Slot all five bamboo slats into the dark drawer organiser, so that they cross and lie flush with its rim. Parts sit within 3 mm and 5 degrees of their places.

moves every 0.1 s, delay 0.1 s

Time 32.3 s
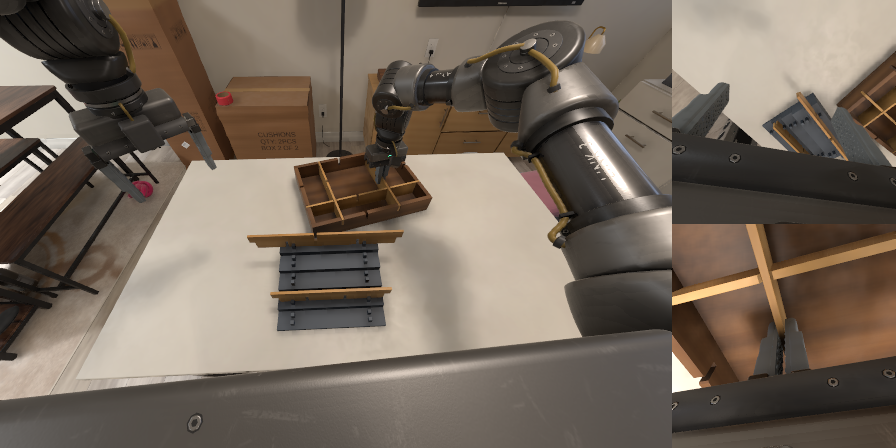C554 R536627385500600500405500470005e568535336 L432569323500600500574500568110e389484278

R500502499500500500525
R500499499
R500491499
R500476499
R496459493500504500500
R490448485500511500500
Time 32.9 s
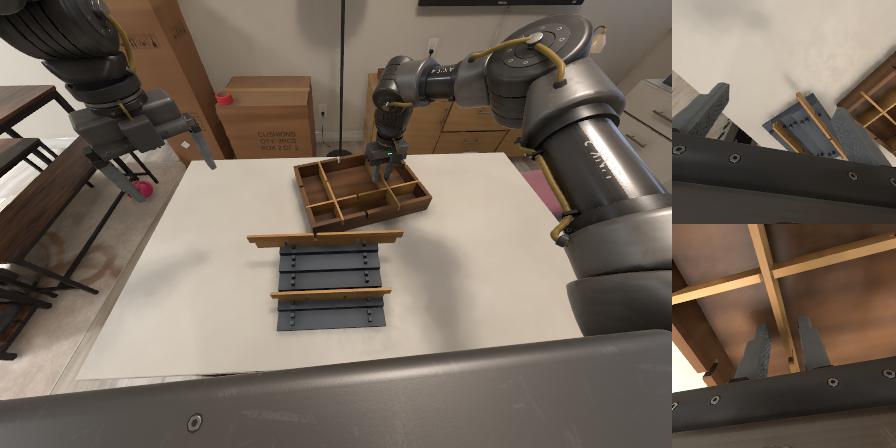C554 R536624385500600500405500470030e568532335 L432569322500600500574500568110e389484277

R483451475500523500500
R478463466499532500500e508475491
R475475461499538500500e505478491
R473483459499540500500e501480492
R473489458499540500500e498482493
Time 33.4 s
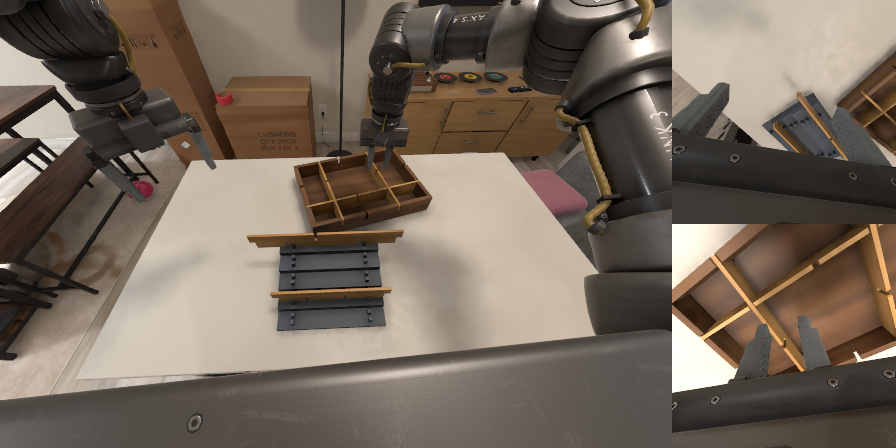C554 R527602371500600501401500516030e572516330 L432569322500600500574500568110e389484277

R473492457499540500500e496487495
R473495457499540500500e493490496
R472496457499540500500e490491496
R472495457500540500500e487493497
R472495457500540500500e485492497
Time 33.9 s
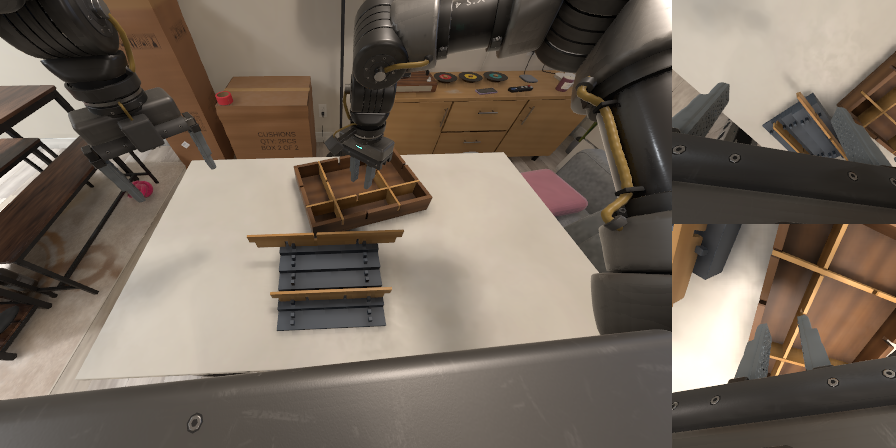C554 R515599352500600500428500569030e569511328 L432569322500600500574500568110e389484277

R472496456499540500500e481491496
R471497455499539500500e478493496
R471500454499533500500e475499498
R472502457500524500500e474502499
R479507467499514500500e479505501
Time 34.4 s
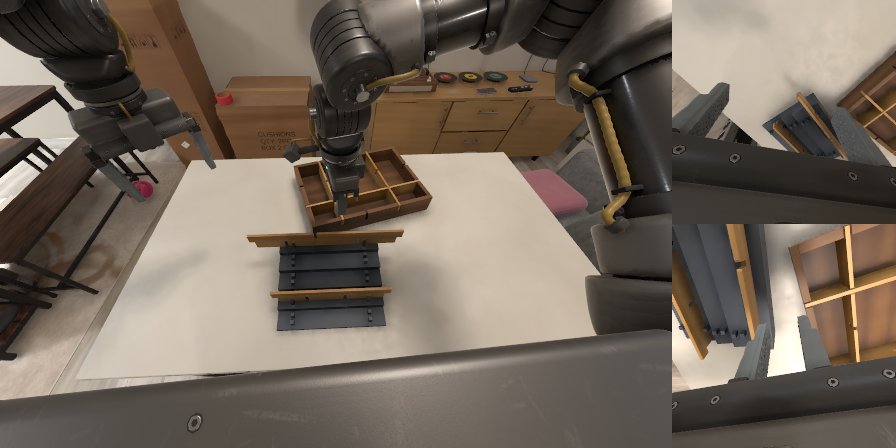C554 R500598328500600500488500599030e557508326 L432569322500600500574500568110e389484277

R488510481
R496509492
R499504498500500501500
hold
hold
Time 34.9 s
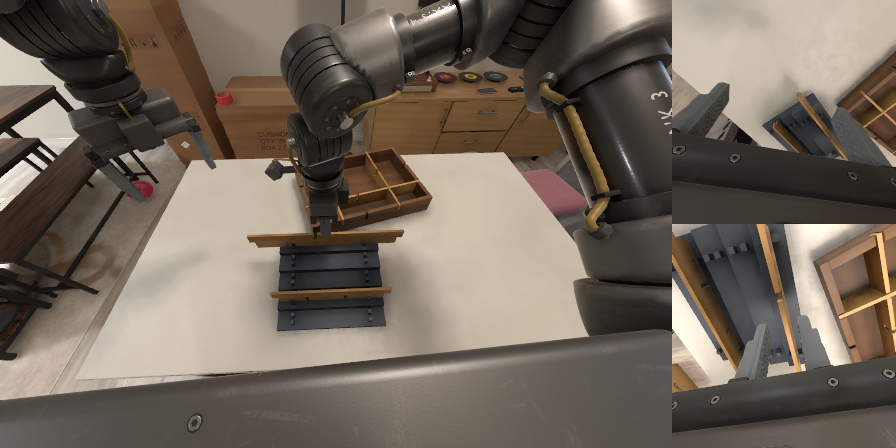C554 R495601321500600500496500600030e553510327 L432569322500600500574500568110e389484277

hold
R500507500
R500515500
R500523500
R500527500
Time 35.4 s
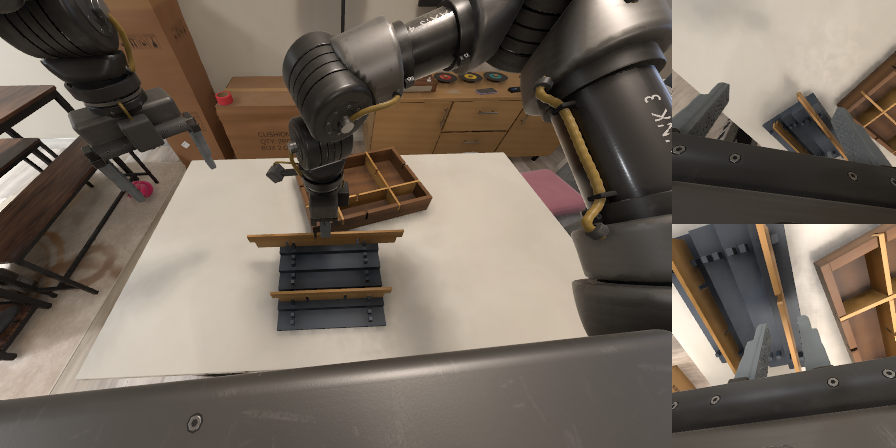C554 R495603321500600500496500600030e553512328 L432569323500600500574500568110e389484277

R500524500
R500518500
R500509500
hold
hold
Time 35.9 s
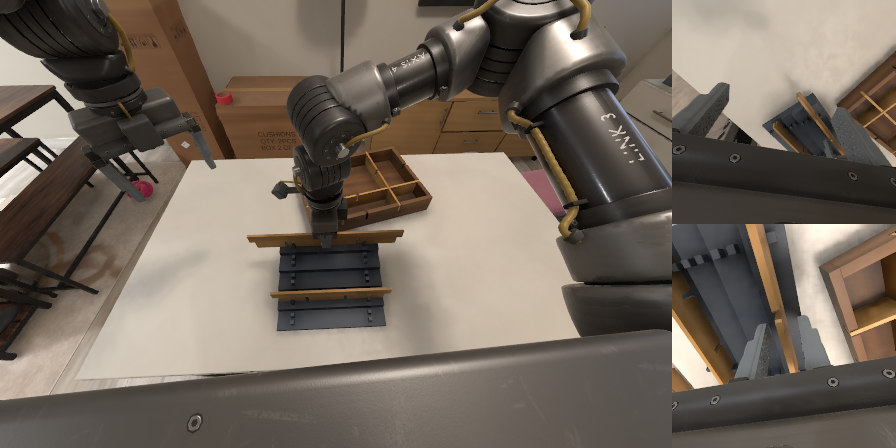C554 R495613321500600500496500600030e551520330 L432569322500600500574500568110e389484277

R500499500500500500470
hold
hold
hold
R501500500
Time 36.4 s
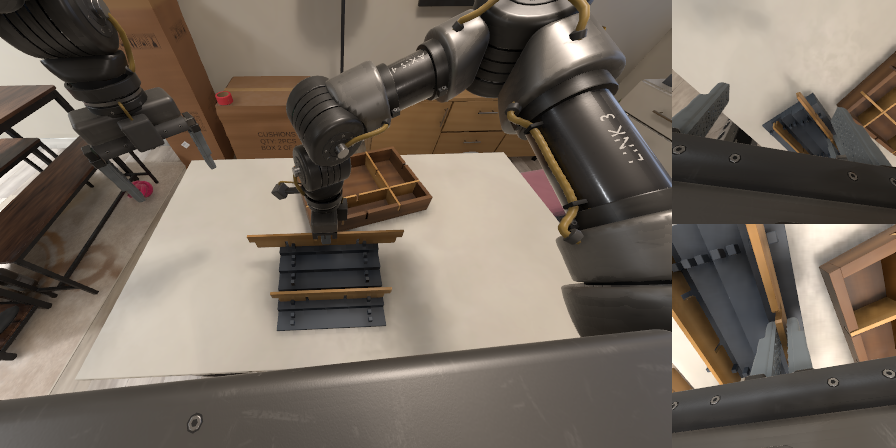C554 R495613321500600500496500600005e551520330 L432569322500600500574500568110e389484277

hold
R500499500
R500491500
R500480502
R504467511500499500500e509475491
R508462524500498500500
